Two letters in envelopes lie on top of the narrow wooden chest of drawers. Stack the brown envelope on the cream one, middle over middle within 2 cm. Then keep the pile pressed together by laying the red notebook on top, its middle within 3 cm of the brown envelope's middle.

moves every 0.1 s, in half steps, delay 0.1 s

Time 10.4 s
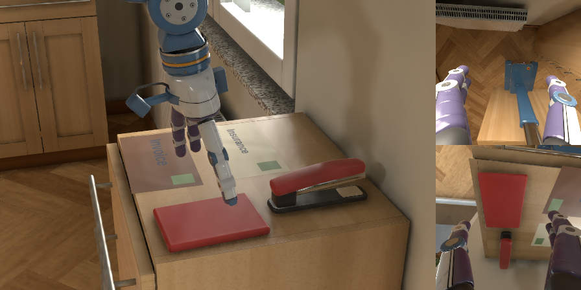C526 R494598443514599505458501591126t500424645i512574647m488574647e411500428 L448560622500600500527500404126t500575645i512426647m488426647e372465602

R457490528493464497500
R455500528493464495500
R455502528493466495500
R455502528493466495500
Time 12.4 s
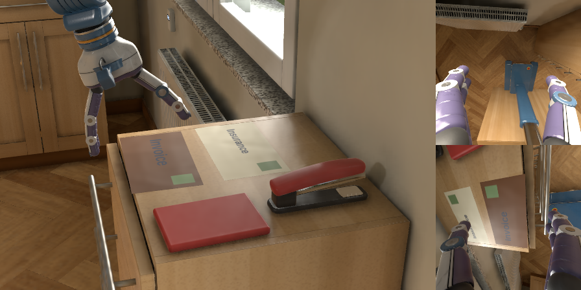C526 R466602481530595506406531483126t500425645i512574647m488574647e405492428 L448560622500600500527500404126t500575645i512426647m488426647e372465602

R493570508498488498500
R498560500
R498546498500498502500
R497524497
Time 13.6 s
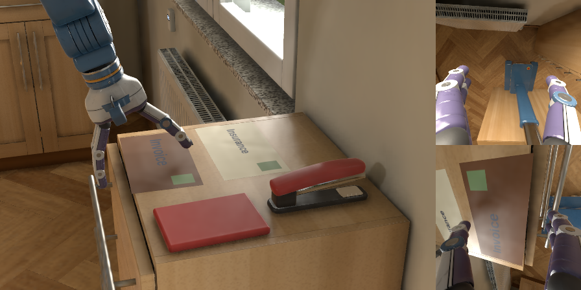C526 R467617485530595507408531475126t500425645i512574647m488574647e420492444 L448561622500600500527500404126t500575645i512426647m488426647e372465602

hold
hold
hold
R490504494
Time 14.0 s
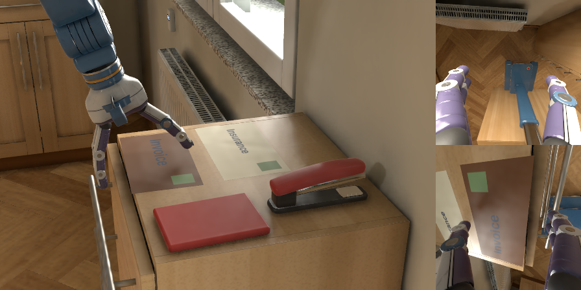C526 R467617484530595508408531475126t500425645i512574647m488574647e419493443 L448561622500600500527500404126t500575645i512426647m488426647e372465602

R490510494
R490512494
R490512494
R492512493502500500500
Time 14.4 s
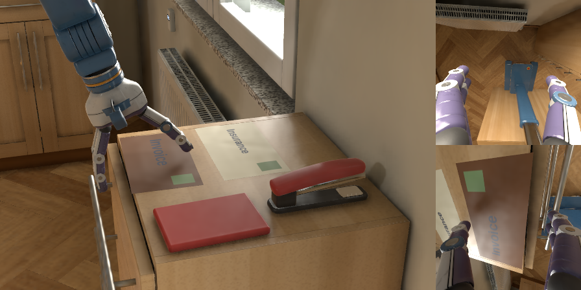C526 R467619484530595507408531475126t500425645i512574647m488574647e421493444 L448561622500600500527500404126t500575645i512426647m488426647e372465602

R492510493
R492510492
R492510493
R494508493
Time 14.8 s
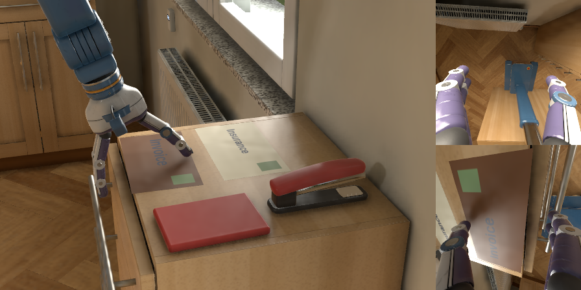C526 R467621484531595509409532475126t500425645i512574647m488574647e422495444 L448561622500600500527500404126t500575645i512426647m488426647e372465602

R495508495
R492508493
R495498495 L495500497
R494496493t500503501
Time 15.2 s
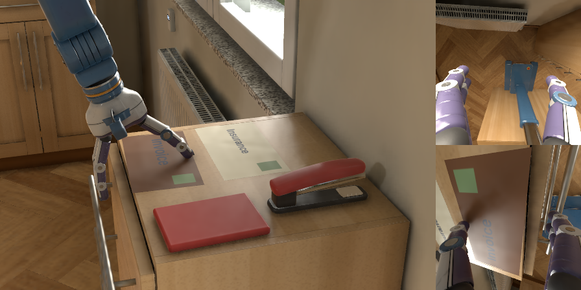C526 R467623485531595509409532475126t500422644i512574647m488574647e423496445 L448561622500600500527500404126t500575645i512426647m488426647e372465602

hold
R492500493t500501500
hold
hold
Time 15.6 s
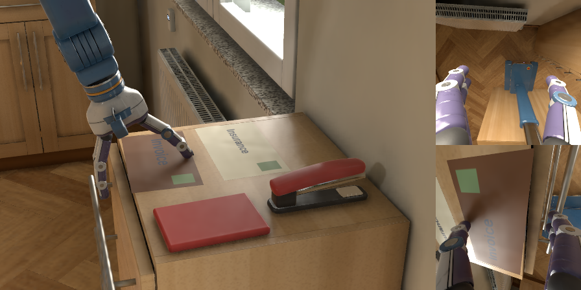C526 R467622485531595509409532475126t500425645i512574647m488574647e423495445 L448561622500600500527500404126t500575645i512426647m488426647e372465602

R486504491
R477506487
R463504482
R454502477498502502500
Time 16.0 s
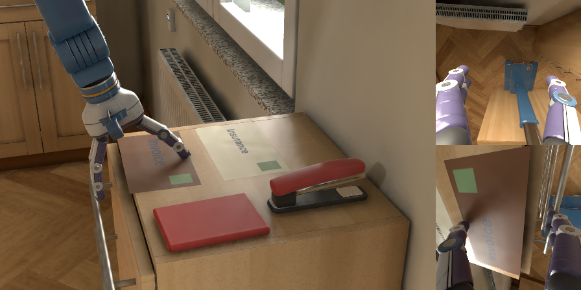C526 R465623484531595509409532475126t500423644i512574647m488574647e422496444 L448561622500600500527500404126t500575645i512426647m488426647e372465602

R449500474t500503502
R453500474t500504502 L496496499
R462500476t500505503
R471500480t500506503
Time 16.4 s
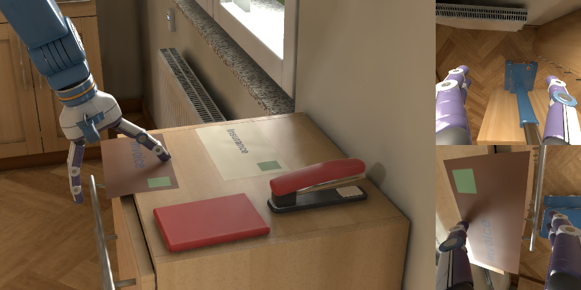C526 R457623482531595509409532475126t500421644i512574647m488574647e415503430 L448561622500600500527500404126t500575645i512426647m488426647e372465602

R480498484t500507503
Rt500508503
Rt500508503
Rt500508503
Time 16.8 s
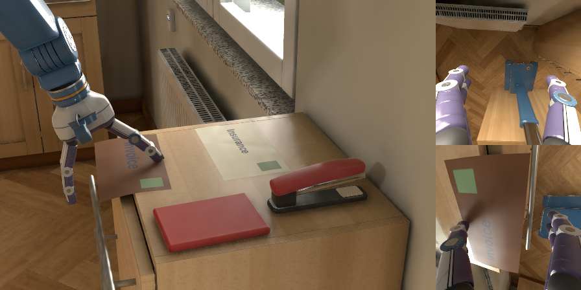C526 R455623481531595508409532475126t500422645i512574647m488574647e412507425 L448561622500600500527500404126t500575645i512426647m488426647e372465602

Rt500508503i500498499m500498499
Ri500492502m500492502
Ri500478506m500478506
Ri500478505m500478505
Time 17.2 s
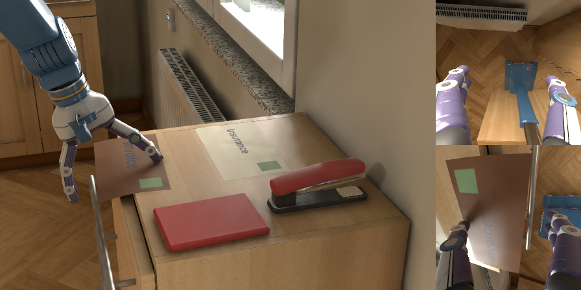C526 R455622481531595508409532475126t500423645i512570647m488570647e412507425 L448561622500600500527500404126t500575645i512426647m488426647e372465602

Ri500478504m500478504
Ri500478502m500478502
Ri500478500m500478500
Ri500478499m500478499
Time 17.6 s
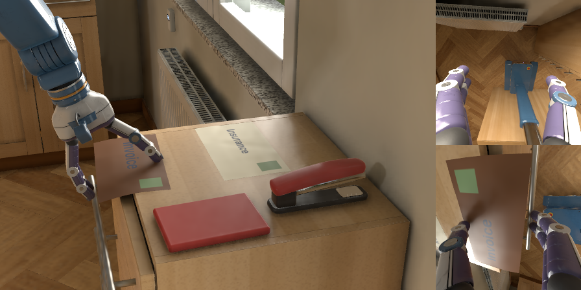C526 R455622481531595508409532475101t500424645i512542653m488542653e412507425 L448561622500600500527500404126t500575645i512426647m488426647e372465602

Ri500482498m500482498
Ri500486497m500486497
Ri500490497m500491497
Ri500493497m500493497
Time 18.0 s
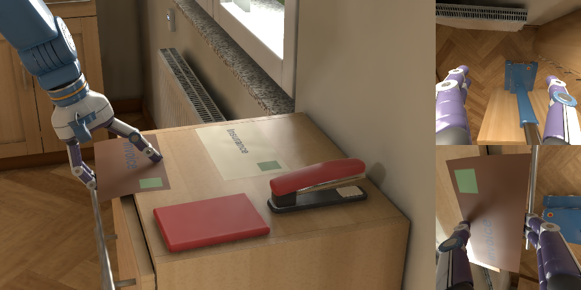C526 R455622481532595508409533475079t500424645i512521650m488521650e412507424 L448561622500600500527500404126t500575645i512426647m488426647e372465602

Ri500495497m500495497
hold
R492494483
R492486483497500505500
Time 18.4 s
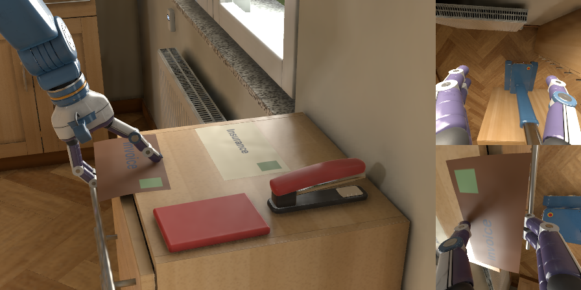C526 R455622481531595508409533475073t500425645i512514647m488514647e412507424 L448561622500600500527500404126t500575645i512426647m488426647e372465602

R492476483
R493470485
R493468485
R493466485
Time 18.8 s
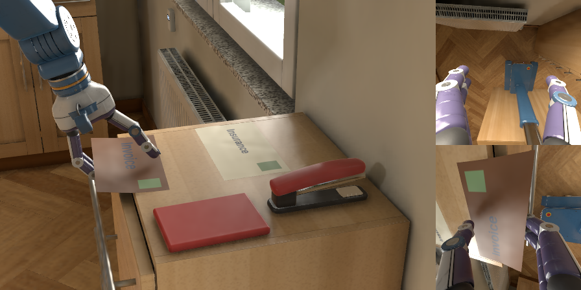C526 R455618481530595507408531475067t500430647i512514647m488514647e409507422 L448561622500600500527500404126t500575645i512426647m488426647e372465602

R493462485
R495458485
R497460484
R499460486
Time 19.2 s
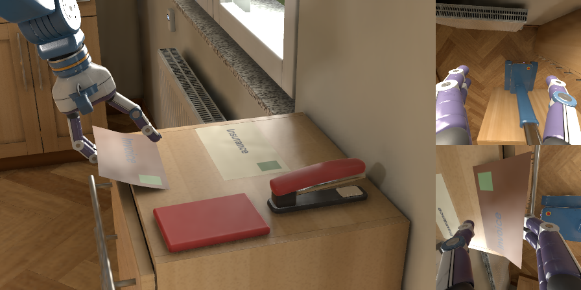C526 R456611482530595507408531475067t500430647i512514647m488514647e403508418 L448561622500600500527500404126t500575645i512426647m488426647e372465602

R501464487
R501468487
R495482487
R491492486
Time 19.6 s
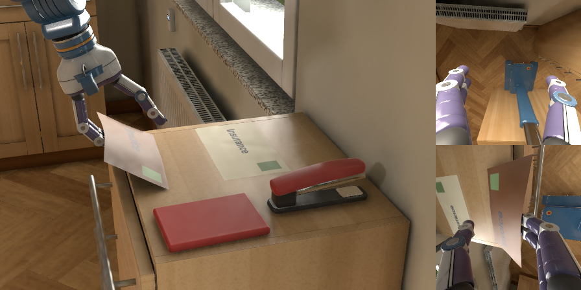C526 R459604482530595507408531475067t500430647i512514647m488514647e401503419 L448561622500600500527500404126t500575645i512426647m488426647e372465602

hold
hold
hold
hold
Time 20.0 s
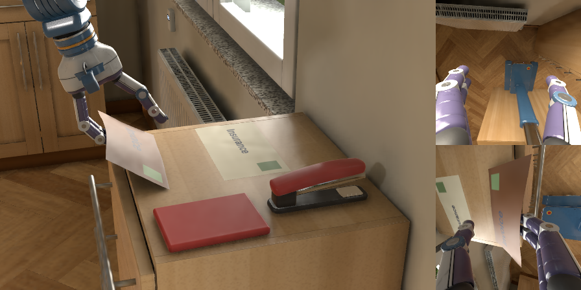C526 R459604482530595507408531475067t500430647i512514647m488514647e401502420 L448561622500600500527500404126t500575645i512426647m488426647e372465602

R486498485
hold
hold
Rt500502499
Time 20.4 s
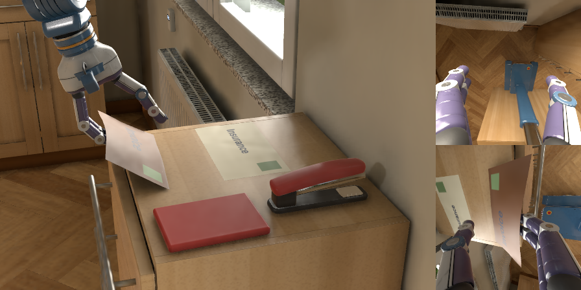C526 R459604482530595507408531475067t500430647i512514647m488514647e401502419 L448561622500600500527500404126t500575645i512426647m488426647e372465602

Rt500509501
Rt500530505
Rt500534503
Rt500534500
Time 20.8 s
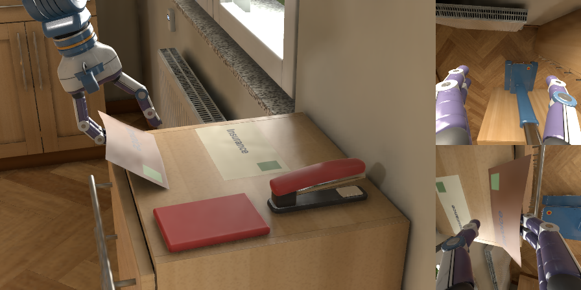C526 R459604482530595507408531475050t500447651i512514647m488514647e401502419 L448561622500600500527500404126t500575645i512426647m488426647e372465602

Rt500533495
Rt500532491
Rt500528490
hold
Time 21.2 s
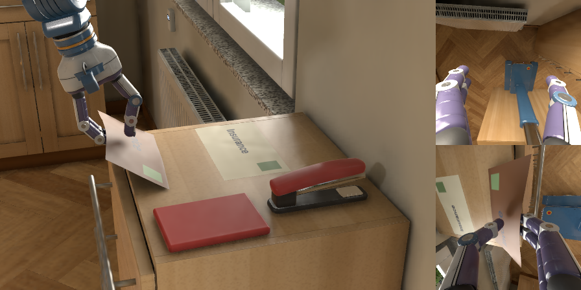C526 R459604482530595507408531475008t500489645i512514647m488514647e401502419 L448561622500600500527500404126t500575645i512426647m488426647e372465602

hold
hold
R491492486
R495486487
